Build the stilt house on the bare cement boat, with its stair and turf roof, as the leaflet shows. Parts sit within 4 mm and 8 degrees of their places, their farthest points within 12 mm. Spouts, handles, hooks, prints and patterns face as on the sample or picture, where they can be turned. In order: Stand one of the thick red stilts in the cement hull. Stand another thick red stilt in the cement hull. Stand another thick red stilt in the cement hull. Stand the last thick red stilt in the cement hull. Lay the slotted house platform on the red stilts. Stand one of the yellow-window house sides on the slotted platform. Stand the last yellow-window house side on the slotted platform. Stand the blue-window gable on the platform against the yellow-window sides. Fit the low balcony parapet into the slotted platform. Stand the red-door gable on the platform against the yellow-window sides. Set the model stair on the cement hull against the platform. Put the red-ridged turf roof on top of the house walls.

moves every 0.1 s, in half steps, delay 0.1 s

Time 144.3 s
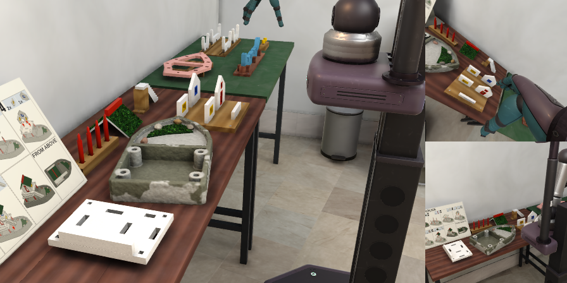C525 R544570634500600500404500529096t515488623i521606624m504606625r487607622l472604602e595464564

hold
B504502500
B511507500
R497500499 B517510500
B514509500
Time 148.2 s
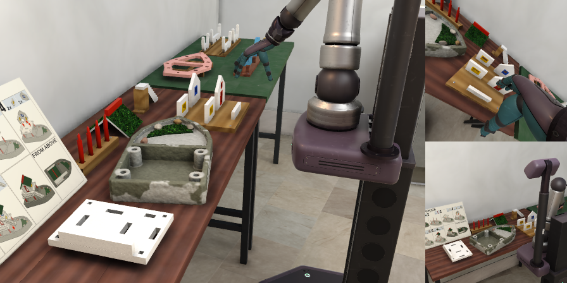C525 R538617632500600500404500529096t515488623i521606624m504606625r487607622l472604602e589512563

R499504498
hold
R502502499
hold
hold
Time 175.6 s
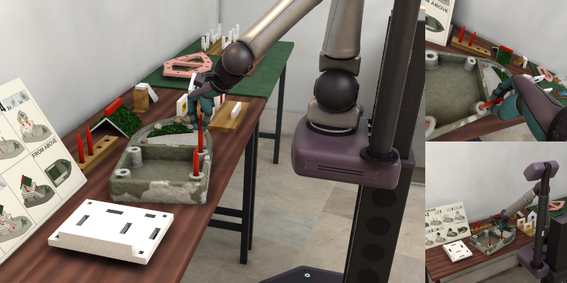C525 R494622535499600501430499571006t515535624i523555625m506557625r490543556l478542551e579510527

R503514501
R503512501
R503514503
R503514501
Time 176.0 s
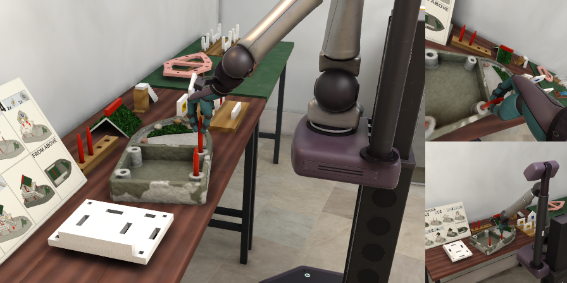C525 R494624535499600501430498571006t515535624i523555625m506556625r490543556l478542551e578511526

R503516501
R503516501
R503518501
R503518503
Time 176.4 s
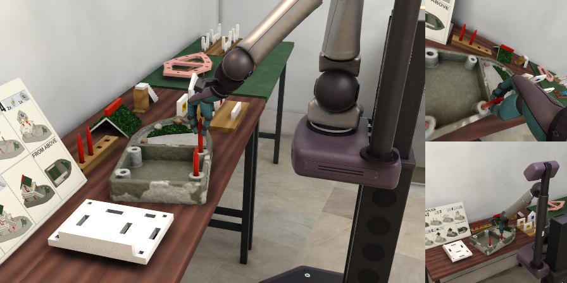C525 R494625534498600501430498571006t515535624i523555625m506556625r490543556l478542551e578511524

R503520503e491508471
R503520503
R503520501
R503520501
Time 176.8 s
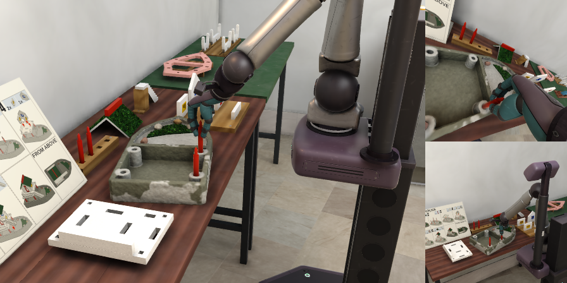C525 R494627534498600501430498571005t515535624i523555625m506556625r490543556l478542551e577512521

R503520503
R503520503
R503520503
R503522503
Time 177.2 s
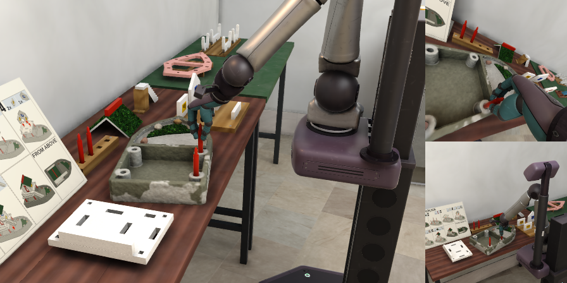C525 R494629534498600501430498571005t515535624i523555625m506556625r490543556l478542551e575512518

R503522501
R503522501
R503520501
hold
